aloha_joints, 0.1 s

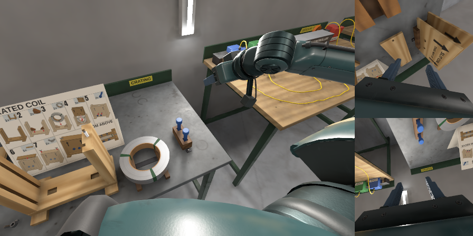R joints 62 86 -59 135 55 -65 56, 450 -327 386, 71 0 -70, 1 100 1, 60. L joints 47 85 -75 97 27 -36 20, 483 568 211, 65 35 -67, 28 71 64, 66. Torso joints 486. Base. Head -24 47. Camera 102 -33 674, 62 -28 -73, -41 -91 0
[0.812, 1.487, -1.316, 1.693, 0.465, -0.634, 0.351, 0.60, 1.083, 1.502, -1.025, 2.353, 0.962, -1.134, 0.979, 0.54, 0.486, 0.000, 0.000, 0.000, -0.427, 0.815]

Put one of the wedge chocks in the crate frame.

[0.771, 1.489, -1.337, 1.652, 0.726, -0.611, 0.375, 0.60, 1.083, 1.502, -1.025, 2.353, 0.962, -1.134, 0.979, 0.54, 0.486, 0.000, 0.000, 0.000, -0.427, 0.815]
